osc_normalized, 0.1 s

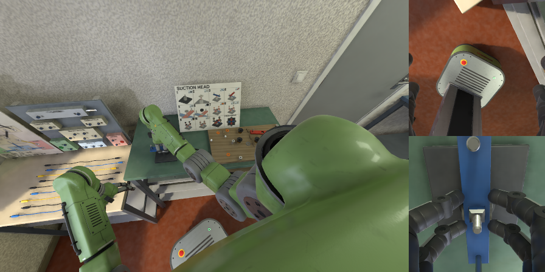R 588 -105 67, 0 0 -100, -89 46 0, 23, tips 18 -19 146, 18 19 146, -18 19 146, -18 -19 146. L 435 191 70, 0 0 -100, 48 -88 0, 126, tips 18 74 147, 18 -74 147, -18 -74 147, -18 74 147. Base. Head -35 52. Camera 96 -43 730, 51 -36 -79, -57 -82 0

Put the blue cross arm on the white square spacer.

[0.000, 0.000, 0.000, -0.001, 0.000, 0.021, 0.88, 0.000, 0.000, 0.000, 0.000, 0.000, 0.000, 0.000, 0.000, 0.000, 0.000, 0.000, 0.000, 0.000, 0.000, 0.000, 0.000, 0.000, 0.000, -1.00, 0.000, 0.000, 0.000, 0.000, 0.000, 0.000, 0.000, 0.000, 0.000, 0.000, 0.000, 0.000, 0.000, 0.000, 0.000, 0.000, 0.000]
